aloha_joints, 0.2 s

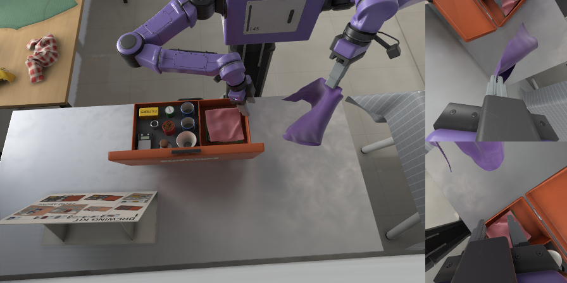R joints 72 61 104 137 -76 -87 37, 383 -99 194, 17 35 -92, 90 -44 0, 48. L joints 139 40 76 103 -32 -97 -51, 477 94 460, 33 -19 -93, -55 76 -35, 2. Torso joints 836. Base. Camera 916 -259 1111, -40 2 -92, 7 100 -1
[2.425, 0.698, 1.326, 1.802, -0.566, -1.695, -0.894, 0.03, 1.261, 1.061, 1.824, 2.392, -1.322, -1.518, 0.645, 0.52, 0.836, 0.000, 0.000, 0.000]

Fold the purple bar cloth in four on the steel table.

[2.421, 0.696, 1.326, 1.798, -0.569, -1.693, -0.898, 0.00, 1.261, 1.058, 1.823, 2.387, -1.322, -1.518, 0.642, 0.52, 0.836, 0.000, 0.000, 0.000]
